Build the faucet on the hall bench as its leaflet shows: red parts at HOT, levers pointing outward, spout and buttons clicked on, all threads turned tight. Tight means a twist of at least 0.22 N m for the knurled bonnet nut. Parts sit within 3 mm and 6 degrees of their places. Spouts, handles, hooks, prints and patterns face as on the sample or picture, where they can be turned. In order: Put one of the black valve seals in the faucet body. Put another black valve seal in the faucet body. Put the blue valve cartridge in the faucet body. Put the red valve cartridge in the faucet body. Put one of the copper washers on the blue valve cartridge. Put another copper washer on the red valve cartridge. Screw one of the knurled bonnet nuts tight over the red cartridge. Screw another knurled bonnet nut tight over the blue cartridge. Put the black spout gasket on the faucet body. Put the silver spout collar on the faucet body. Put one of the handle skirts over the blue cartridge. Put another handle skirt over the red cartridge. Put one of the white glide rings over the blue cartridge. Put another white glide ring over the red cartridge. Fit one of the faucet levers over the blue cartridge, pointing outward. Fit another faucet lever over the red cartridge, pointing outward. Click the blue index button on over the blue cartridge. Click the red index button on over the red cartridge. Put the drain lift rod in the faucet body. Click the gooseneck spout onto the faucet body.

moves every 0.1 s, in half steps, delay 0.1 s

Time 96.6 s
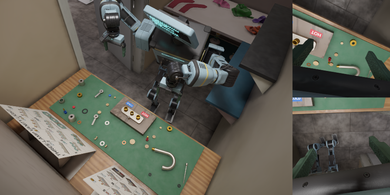C554 R470690464500600501409500540110e458649539 L551708395501600501591500460110e624669408

hold
R500496500 L500496500
R500488500e503486502 L500488500e497510493
R502476501e507472504 L502476501e495510490
R502464501e509460505 L502464501e494500491
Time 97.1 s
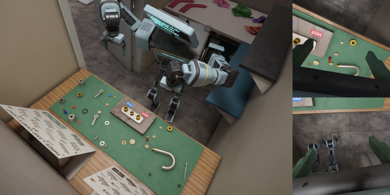C554 R470687464500600500409500540110e459646539 L551705395500600500591500460110e623670407

R501456503e510456504 L502456501e491490495
R499448502499500502500e510452504 L499446502e489484498
R500450500e510452504 L500448500e490478501
R500452500e508452502 L500452500499500502500e492474502
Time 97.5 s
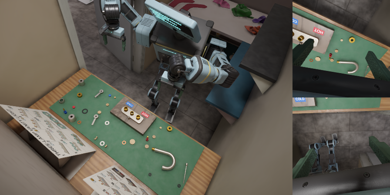C554 R470677464499600500409499540110e461636540 L551694396500600500591500460110e621667407

R500454500e508454502 L500456500e493472503
R500458500e505456503 L500458500e495470504
R500460500e505456503 L500460500e494468506
R500456500498500499500e507454504 L499456502498500499500e494466506
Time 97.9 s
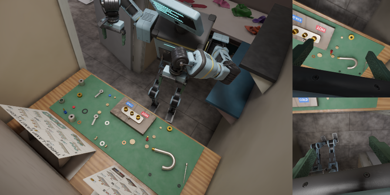C554 R470668465499600500409500540110e462629540 L551686395500600500591500460110e620662407

R502456501e507454504 L500458500e494466506
R501456503e507454504 L500456500e496466507
R499456502e508452502 L500454500e495466509
R500456500499500502500e510450504 L502456501e496466510
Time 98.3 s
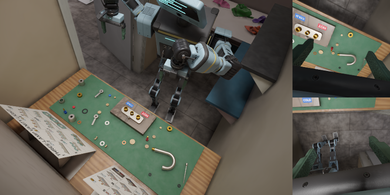C554 R470657465500600499409500540110e464616541 L551675396500600499591499460110e619653409

R500458500e508450502 L502458501e498466511
R502458501e508450502 L500458500499500502500e496464514
R500458500e510448504 L499456502e495462516
R500458500e510448504 L500460500e494462517
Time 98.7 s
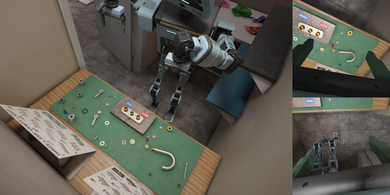C554 R470648465499600499409500540110e466605542 L551665396499600499591500459110e618645412

R500460500e511448502 L500462500e494460522
R499466497e512450500 L498468499501500498500e493460526
R498478496501500498500e511456497 L499480497e493466526
R496492495503500499500e507474493 L499496497503500499500e493482519
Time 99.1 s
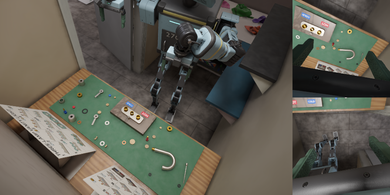C554 R470641465499600499409500540110e468597542 L551659396500600499591500459110e617638416

R497504493503500499500 L498506496503500499500
L498510496
hold
hold
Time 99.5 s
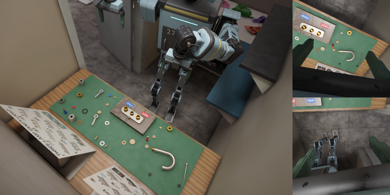C554 R470642463500600501409500540110e468594540 L550661395501600501591500459110e616637418

hold
B501500500
B507502501
B517505503
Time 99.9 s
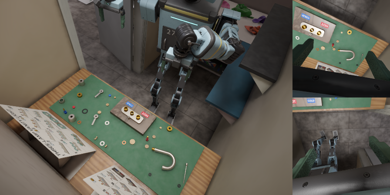C554 R470641464500600500409500540110e468594539 L550659395500600500591500460110e616637417

B530508505
B541510507
B550512509
B556515510
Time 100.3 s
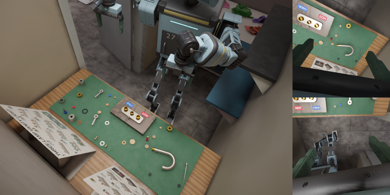C554 R469641448500600500408500539110e466594527 L550659381500600500592500461110e615636407

B561516510
B563516511
B563516511
B560516511
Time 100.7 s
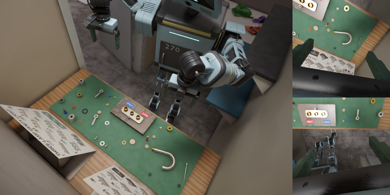C554 R467641417500600500407500536110e462594498 L551659352500600500593500464110e615636382

B555515509
B548513508
B539510507
B528507505
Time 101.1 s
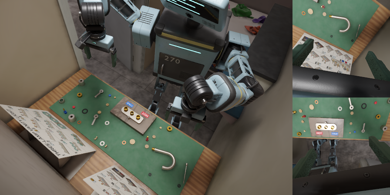C554 R466641388500600501406500533110e459594465 L552660325500600501594500467110e615636355

B517504503
hold
hold
hold
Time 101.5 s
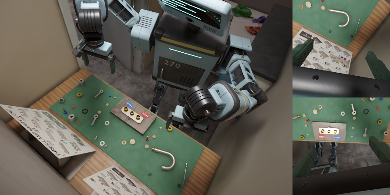C554 R466641383500600501405500533110e458594459 L552660321500600501594500467110e615636350

hold
hold
hold
R499500502
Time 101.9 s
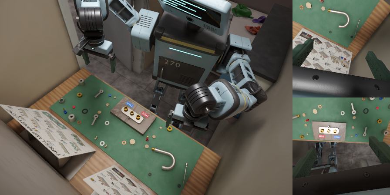C554 R466641384500600501405500533110e458594460 L552660322500600500594500467110e615636351

R495498509500502500500
R485500512498506499500
R476502516497508501500
R469504523497512501500
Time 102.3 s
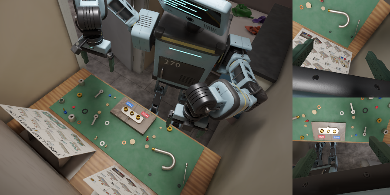C554 R463641386500600500407500536110e457595463 L552659322500600500594500467110e615636350

R462504531498514499500
R455508538497516498500
R452514543497520498500e480520551
R451520550498522496500e480524556
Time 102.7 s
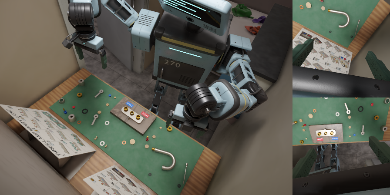C554 R454643393501600497412502547110e452598472 L552659322500600500594500467110e615636350

R451528552496522495500e475532560
R453534553495522492500
R458544554496522491500
R466556552497520489500
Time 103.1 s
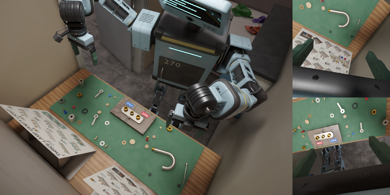C554 R445649403505600494420508559110e448604482 L552659322500600500594500467110e615636351

R473562547497520489500
R482568541497518486500e473572547
R492572533498514485500e474578538
R501576522498508485500e474586527
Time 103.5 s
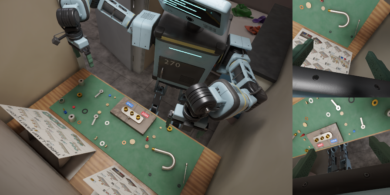C554 R440665414515598490431518570110e440624495 L552659322500600500594500467110e615636351

R510578511499504486500e474590515
R516576501499500486500e476594504
R519570493498496487500e480586490
R522572483500492488500e484584481
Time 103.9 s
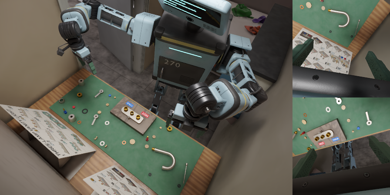C554 R443679415524596488434525571110e436639497 L552659322500600500594500467110e615636351

R523564474501490491500
R526560465501488494500e486574454
R530558459502488497500e489564449 Le499498502
R532552452503488499500e492552441
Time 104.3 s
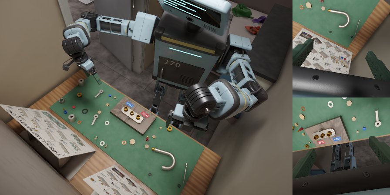C554 R449694407531595491430529565110e432659487 L552659322500600500594500467110e616635351

R535552446506490499500e493546435
R537540440502492501500e497538432
R537536440502494504500e500526432
R538532441503496507500e502516428
